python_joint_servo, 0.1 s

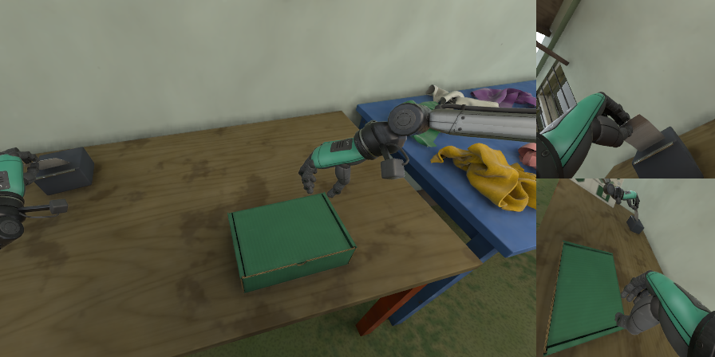R joints 107 53 -116 103 117 -38 -37, 486 -117 935, 1 3 -100, 33 94 4, 30, tips 15 25 124, 21 69 125, 4 70 126, -12 70 121, -27 72 109. L joints 52 75 -85 77 119 52 -26, 583 587 929, 81 34 -47, -44 -18 -88, 0, tips 15 -42 123, 21 -53 125, 4 -54 125, -12 -51 121, -28 -51 109. Torso joints 278. Base. Head 0 40. Camera 124 0 1334, 71 0 -71, 0 -100 0
right.servo_j([1.863, 0.929, -2.024, 1.799, 2.035, -0.659, -0.646])
right.gripper.move(0.030)
right.move_thumb(0.015, 0.025, 0.124)
right.move_index(0.021, 0.069, 0.125)
right.move_middle(0.004, 0.070, 0.126)
right.move_ring(-0.012, 0.070, 0.121)
right.move_little(-0.027, 0.072, 0.109)
left.servo_j([0.914, 1.317, -1.476, 1.350, 2.085, 0.906, -0.448])
left.gripper.move(0.000)
left.move_thumb(0.015, -0.042, 0.123)
left.move_index(0.021, -0.053, 0.125)
left.move_middle(0.004, -0.054, 0.125)
left.move_ring(-0.012, -0.051, 0.121)
left.move_little(-0.028, -0.051, 0.109)
torso.move(0.278)
base.move(0.000, 0.000, 0.000)
head.move(-0.001, 0.697)

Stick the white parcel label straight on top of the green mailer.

right.servo_j([1.863, 0.928, -2.024, 1.798, 2.036, -0.658, -0.646])
right.move_middle(0.004, 0.070, 0.125)
right.move_little(-0.027, 0.071, 0.109)
left.servo_j([0.920, 1.370, -1.462, 1.426, 2.110, 0.899, -0.484])
left.move_thumb(0.016, -0.049, 0.121)
left.move_index(0.020, -0.047, 0.123)
left.move_middle(0.004, -0.051, 0.123)
head.move(0.001, 0.698)
